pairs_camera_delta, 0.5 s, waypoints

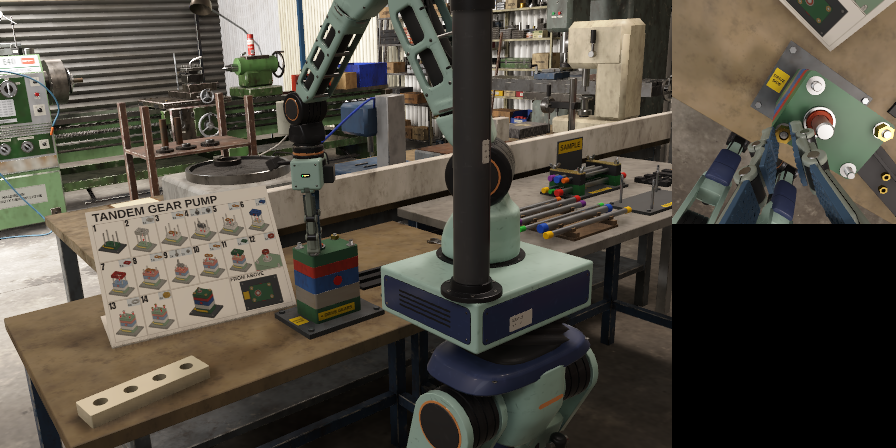R -46 37 1388, 6 96 28, 12 -28 95, 16. Base. Camera 608, -5 -96 -27

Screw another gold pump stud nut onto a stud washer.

position x=-1 y=+1 z=+0 rotation rx=-1.4 ry=-16.6 rz=-4.8 grip=+15 | base forward=+0 left=+0 turn_left=+0.0
